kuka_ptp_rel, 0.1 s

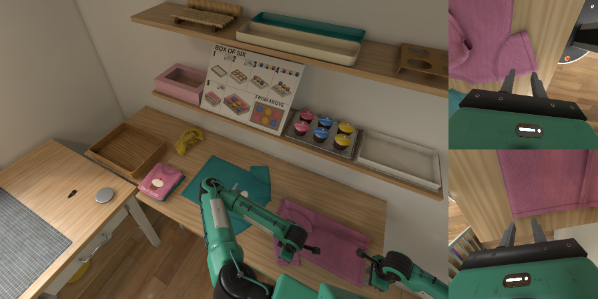R joints 66 50 -80 131 69 -93 -12, 426 -184 73, 6 0 -100, 100 1 6, 35. L joints 68 43 -88 140 66 -94 6, 352 138 72, 6 0 -100, -100 0 -6, 35. Torso joints 678. Base. Camera -46 216 1091, 58 33 -75, 49 -87 0

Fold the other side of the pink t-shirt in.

R: PTP_REL {A1 -0.01, A2 -0.06, A3 -0.05, A4 0.01, A5 0.10, A6 -0.17, A7 0.07}
L: PTP_REL {A1 -0.05, A2 0.06, A3 0.04, A4 -0.02, A5 0.13, A6 0.12, A7 -0.09}
